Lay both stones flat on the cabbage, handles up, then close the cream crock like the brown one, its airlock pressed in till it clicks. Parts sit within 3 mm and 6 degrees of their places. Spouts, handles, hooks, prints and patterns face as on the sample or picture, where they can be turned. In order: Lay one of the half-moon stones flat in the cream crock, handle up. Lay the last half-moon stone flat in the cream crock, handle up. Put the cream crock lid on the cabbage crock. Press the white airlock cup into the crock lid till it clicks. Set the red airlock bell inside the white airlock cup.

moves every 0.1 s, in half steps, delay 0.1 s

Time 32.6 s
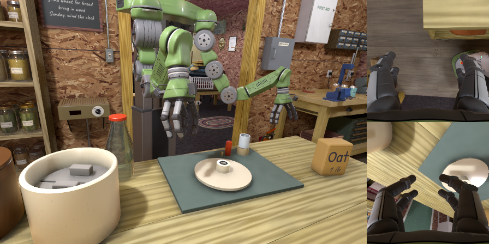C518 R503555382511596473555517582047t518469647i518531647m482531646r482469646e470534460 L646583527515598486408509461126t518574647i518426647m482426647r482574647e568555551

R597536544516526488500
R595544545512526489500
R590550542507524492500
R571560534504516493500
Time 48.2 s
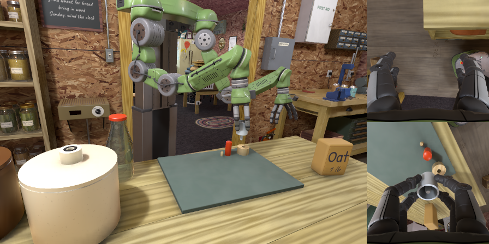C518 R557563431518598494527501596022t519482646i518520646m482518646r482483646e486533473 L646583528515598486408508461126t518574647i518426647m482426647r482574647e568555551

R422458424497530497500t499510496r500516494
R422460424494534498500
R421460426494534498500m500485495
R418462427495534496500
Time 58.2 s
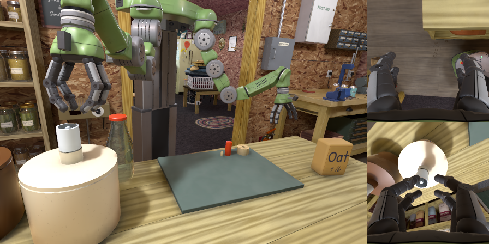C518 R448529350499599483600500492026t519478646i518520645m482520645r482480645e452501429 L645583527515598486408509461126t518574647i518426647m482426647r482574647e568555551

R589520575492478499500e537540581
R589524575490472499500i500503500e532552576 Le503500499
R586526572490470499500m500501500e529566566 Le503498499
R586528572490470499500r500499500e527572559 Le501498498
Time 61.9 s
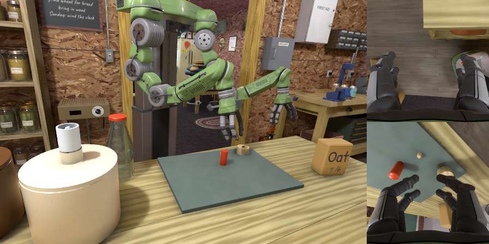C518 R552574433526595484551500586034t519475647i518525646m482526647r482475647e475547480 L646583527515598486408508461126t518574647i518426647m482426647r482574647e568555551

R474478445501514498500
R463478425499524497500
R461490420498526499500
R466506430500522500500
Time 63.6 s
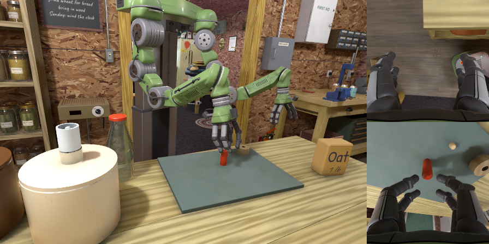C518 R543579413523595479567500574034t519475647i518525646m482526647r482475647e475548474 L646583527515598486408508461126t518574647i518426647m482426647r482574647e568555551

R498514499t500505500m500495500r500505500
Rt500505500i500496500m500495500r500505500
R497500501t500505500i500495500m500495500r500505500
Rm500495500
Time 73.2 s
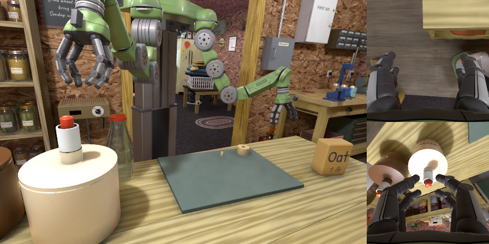C518 R443518363496595468599500487031t519476647i518524647m482524647r482477647e452505444 L646583527515598486408509461126t518574647i518426647m482426647r482574647e568555551

hold
hold
hold
hold
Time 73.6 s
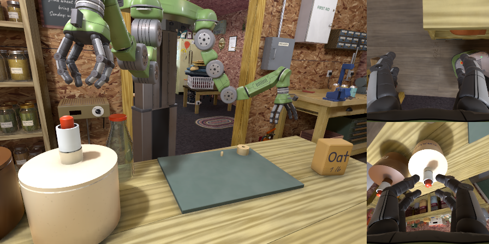C518 R443518363496595468599500487031t519476647i518524647m482524647r482477647e452505444 L646583527515598486408509461126t518574647i518426647m482426647r482574647e568555551

hold
hold
hold
hold
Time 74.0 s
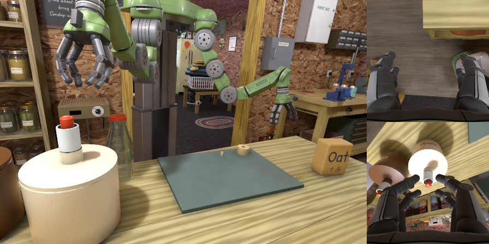C518 R443518363496595468599500487031t519476647i518524647m482524647r482477647e452505444 L646583527515598486408509461126t518574647i518426647m482426647r482574647e568555551

done
